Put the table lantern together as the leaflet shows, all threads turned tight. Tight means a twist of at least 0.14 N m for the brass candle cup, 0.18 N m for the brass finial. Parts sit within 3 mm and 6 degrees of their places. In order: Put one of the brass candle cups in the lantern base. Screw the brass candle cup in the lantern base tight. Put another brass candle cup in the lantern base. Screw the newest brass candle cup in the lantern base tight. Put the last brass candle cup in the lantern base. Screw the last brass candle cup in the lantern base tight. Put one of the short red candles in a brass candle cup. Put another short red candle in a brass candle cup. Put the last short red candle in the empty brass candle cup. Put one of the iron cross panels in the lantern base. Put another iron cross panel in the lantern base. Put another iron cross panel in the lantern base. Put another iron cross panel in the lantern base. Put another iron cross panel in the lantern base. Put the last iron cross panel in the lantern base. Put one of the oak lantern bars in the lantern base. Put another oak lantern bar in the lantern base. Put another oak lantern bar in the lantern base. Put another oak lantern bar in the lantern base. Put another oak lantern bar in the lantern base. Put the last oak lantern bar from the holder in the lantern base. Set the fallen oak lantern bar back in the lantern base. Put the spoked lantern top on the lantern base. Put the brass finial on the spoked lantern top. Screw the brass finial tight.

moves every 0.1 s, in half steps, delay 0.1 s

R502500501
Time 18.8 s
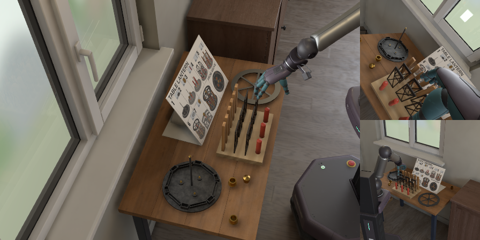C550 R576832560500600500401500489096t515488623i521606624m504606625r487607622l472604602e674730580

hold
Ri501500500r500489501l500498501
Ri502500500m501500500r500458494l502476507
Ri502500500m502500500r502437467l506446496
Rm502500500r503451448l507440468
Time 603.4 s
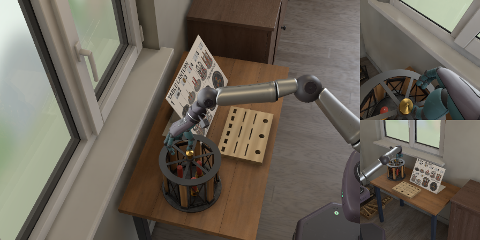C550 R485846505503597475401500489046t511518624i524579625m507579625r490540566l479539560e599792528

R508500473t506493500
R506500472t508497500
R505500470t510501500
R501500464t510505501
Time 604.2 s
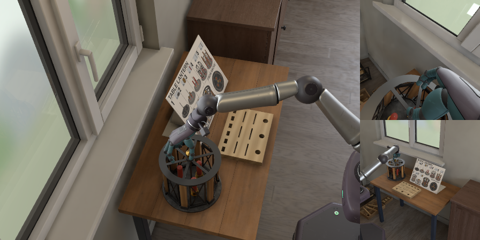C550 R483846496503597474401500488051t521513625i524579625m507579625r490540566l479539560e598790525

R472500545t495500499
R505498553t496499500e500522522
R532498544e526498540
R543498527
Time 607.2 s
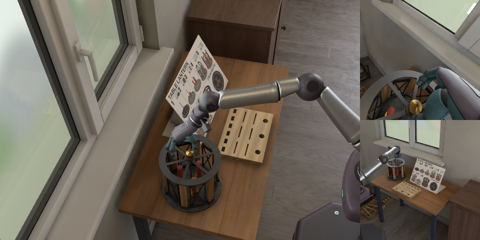C550 R487846499503597475401500488059t508506623i524579625m507579625r490540566l479539560e600790527

R527498536t509511500e525500529
R505498553t500501500
R480500548t497497500
R464500523t496496500
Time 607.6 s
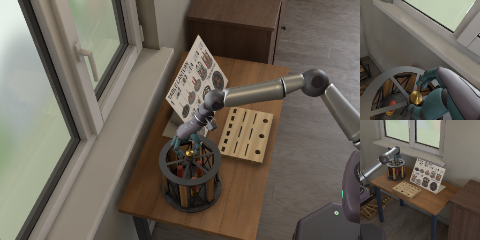C550 R491846504503597474401500489047t518517624i524579625m507579625r490540566l479539560e604788531

R464500487
R477498459
R500496442
R521498444t505507501
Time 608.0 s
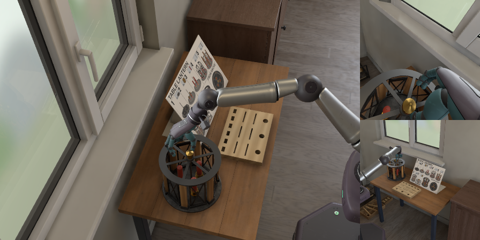C550 R485846503503597475401500489057t508507623i524579625m507579625r490540566l479539560e599792528

R539500466t512510502
R540502496t515514502
R526500538
R505498553t500501499
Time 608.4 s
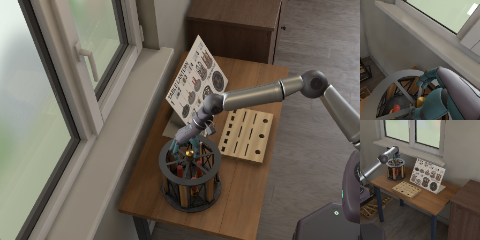C550 R491846499503597475401500488048t518517625i524579625m507579625r490540566l479539560e603787528

R480498546t497497499
R464498521
R464500487t498498500
R477498459
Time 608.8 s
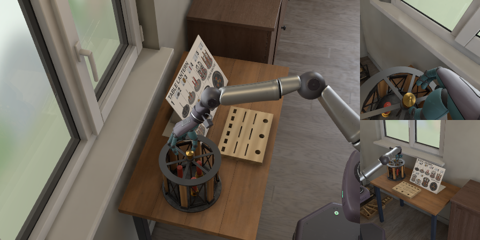C550 R487846505503597474401500489051t515514624i524579625m507579625r490540566l479539560e602791530

R500498444
R521500446t505507501e511480498
R537502465t512510501
R540502496t514514501
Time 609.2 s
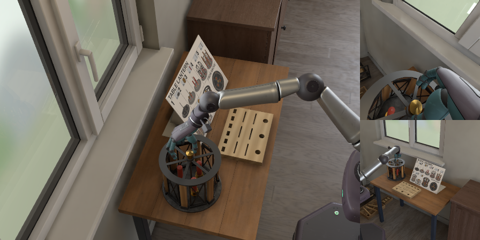C550 R487846499503597475401500488059t508506624i524579625m507579625r490540566l479539560e600790527

R527498536t507510500
R507498554t500501500
R480498546t497497500
R464500523
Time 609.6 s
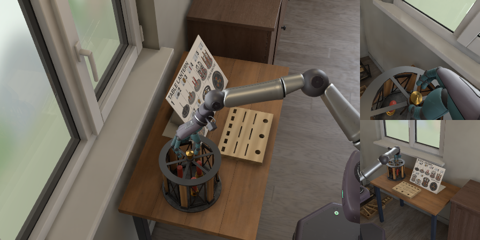C550 R491846504503597474401500489047t518517624i524579625m507579625r490540566l479539560e604788531

R464498487
R477498459
R500496444
R521498446t506507500
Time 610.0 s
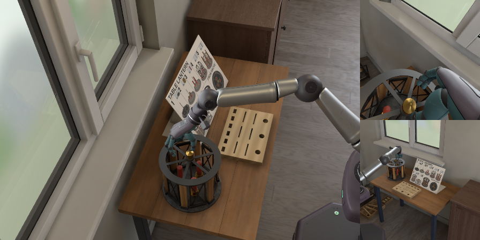C550 R485846503503597475401500489057t508508623i524579625m507579625r490540566l479539560e599792528

R539500466t512510501
R541500494t516513502
R526500533t510511500
R505500553t500501500
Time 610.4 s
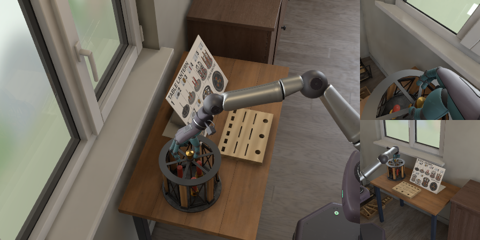C550 R491846499503597475401500488048t518516624i524579625m507579625r490540566l479539560e603787528

R480498548t497497500
R465498523t496496500
R464498487e463530479
R477498459
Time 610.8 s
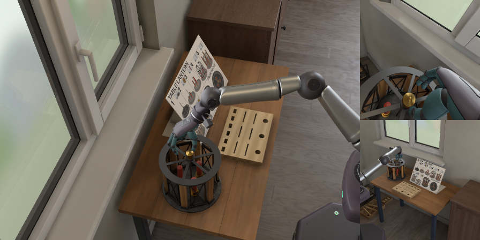C550 R487846506503597474401500489051t516514624i524579625m507579625r490540566l479539560e602791530

R500498444
R522500448t505507500
R540500479t511510501
R544498508t515512502
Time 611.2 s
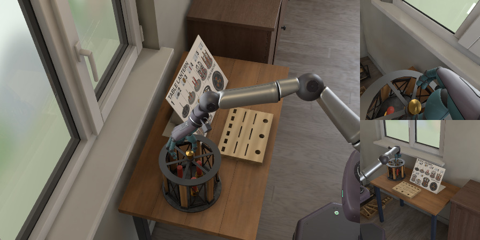C550 R487846500503597475401500488058t506506623i524579625m507579625r490540566l479539560e600791528

R533498525t510511501
Rt502502500
R507498505t498497500
Rt496496500
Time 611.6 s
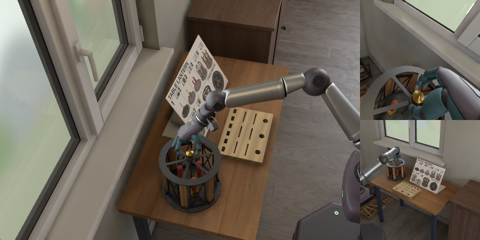C550 R492847502503597474401500489047t518518624i524579625m507579625r490540566l479539560e605787531

hold
hold
R503498499500506500500t500503500i500497500m500498500
R504500501500518500500t500505500i500495500m500495500
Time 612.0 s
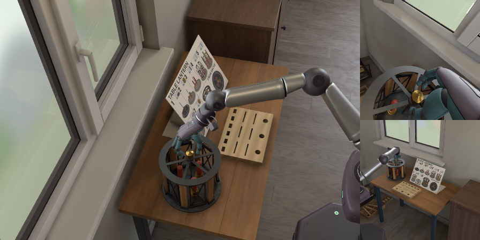C550 R492846502503597474401500489050t515515625i524579625m507579625r490540566l479539560e605787531

R504500500500540500500t500505500i500495500
R504498500500560500500t500505500i500495500m500496500
R505498498500566500500t500504500i500495500m500496500
R504496500500560500500t500504500i500495500m500496500e507436426
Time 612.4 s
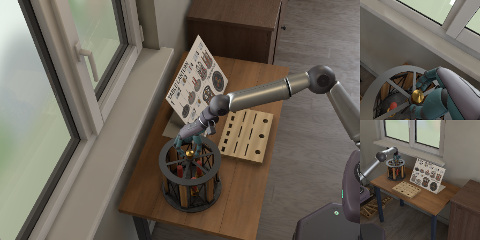C550 R492847502497597474401500514038t515521625i524573625m507574625r490540566l479539560e608780526

R504498501500540500500t500504500i500495500m500496500
R504498501499522502500t500505500i500495500m500496500
Rt500505500i500495500m500496500
Rt499500500i500495500m500496501
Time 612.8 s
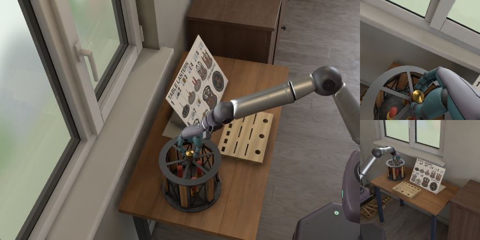C550 R492847502491596475407500536028t516525625i524566625m507569625r490540566l479539560e608771516

Ri500495500m500496501
Ri499500500m500495500
R502498501
R502498501501502498500t501514497i499493498m499495498r500500499l500500499
R504498500501512498500t502524493i499487496m499491495r500500497l501500497
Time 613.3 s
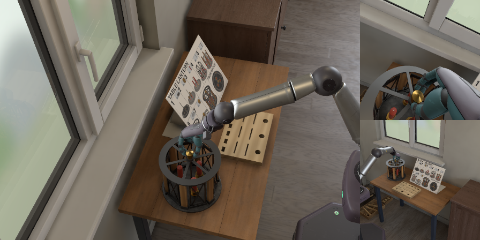C550 R492846502490596475407500537026t515524625i524565626m507565626r490540566l479539560e609771516

R504498500500526500500t502521494i499489497m499491496
R504498500502540501500t502523493i498488497m500490496r500500497l501501497
R504498500502548501500t503523493i497488496r500500497l501500497
R504498500500554500500t505524492i497487495m500489495r500500497l500500498
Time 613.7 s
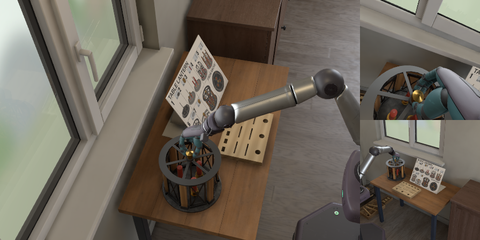C550 R492847502487597478414500551022t513527624i525563626m506564625r490540562l479539556e608768509

R504498500500556500500t507527491i497486495m499487494r500500497l500500498
R504498500500558500500t508529489i497485494m499485493r500500497l500500498
R504498501502558501500t509530489i497484494m499484493l500501498
R504498501502558501500r500501498
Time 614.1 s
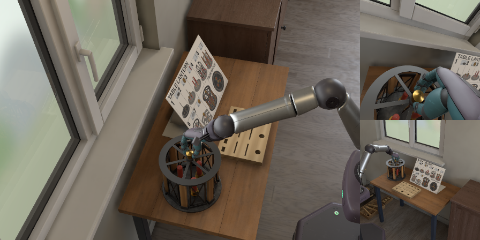C550 R493847502480597483436500577021t511528624i524562625m506565625r491540559l479539553e606765496

R504498501500556500500t510530489i497484494l500501499e474516456
R504498500500556500500
R504498500500556500500t512530489r499501499l500501499
R506498500502552501500
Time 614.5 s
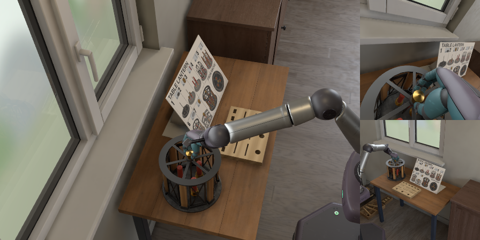C550 R492846502476597490465500594020t509528624i525562625m506565625r491541557l479541552e602767487

R506498500500544500500t515530489i496484494r499501499l500501499
R506498502500528500500
Rt516530488m499483492r500502499
R504498501500506500500
